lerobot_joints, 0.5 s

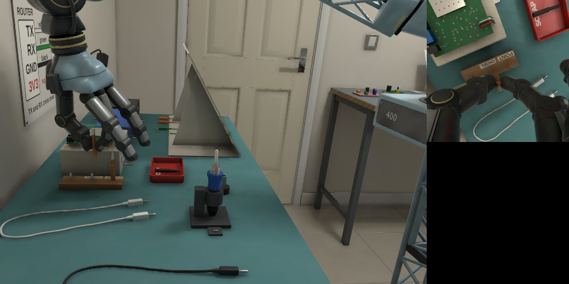R joints 34 63 58 78 124 -80 59, 813 -72 952, -16 -13 -98, -87 49 8, 2, tips 0 -14 175, 30 95 176, 0 12 177, -30 101 174. Torso joints 521. Camera 717 628 1186, -19 -93 -31, -98 18 6
{"j1.pos": 33.6, "j2.pos": 62.8, "j3.pos": 57.8, "j4.pos": 78.0, "j5.pos": 124.1, "j6.pos": -80.2, "j7.pos": 58.6, "grip.pos": 1, "thumb_x.pos": 0.0, "thumb_y.pos": -13.8, "thumb_z.pos": 174.9, "index_x.pos": 30.3, "index_y.pos": 95.0, "index_z.pos": 176.0, "middle_x.pos": 0.0, "middle_y.pos": 11.6, "middle_z.pos": 177.2, "ring_x.pos": -30.3, "ring_y.pos": 100.5, "ring_z.pos": 174.2, "t1.pos": 521.5}

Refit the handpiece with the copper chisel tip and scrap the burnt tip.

{"j1.pos": 36.5, "j2.pos": 58.9, "j3.pos": 61.9, "j4.pos": 88.7, "j5.pos": 120.2, "j6.pos": -78.1, "j7.pos": 45.6, "grip.pos": 0, "thumb_x.pos": 0.0, "thumb_y.pos": 0.0, "thumb_z.pos": 168.3, "index_x.pos": 30.3, "index_y.pos": 94.9, "index_z.pos": 176.0, "middle_x.pos": 0.0, "middle_y.pos": -12.3, "middle_z.pos": 165.1, "ring_x.pos": -30.3, "ring_y.pos": 100.1, "ring_z.pos": 174.5, "t1.pos": 520.8}
